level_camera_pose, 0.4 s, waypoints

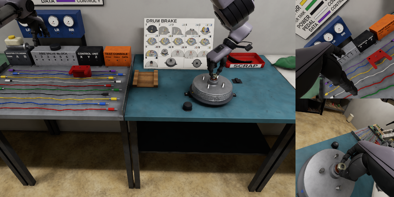R 316 507 818, 1 100 0, -95 1 -32, 9, tips 14 29 124, 22 61 125, 5 45 63, -12 42 56, -28 40 51. L -525 374 937, 0 100 0, -3 0 -100, 96, tips 15 12 123, 26 -105 124, 5 -106 125, -16 -106 122, -40 -102 103. Base. Camera 635, -1 63 78, 100 1 0
R579627454501600500405501468009t500500500i500500500m500500500r500500500l500500500 L369594484500600500497500400096t500500500i500500500m500500500r500500500l500500500 B500500500

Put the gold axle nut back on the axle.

R579627455501600500417500556000t504518495i499483494r500499501
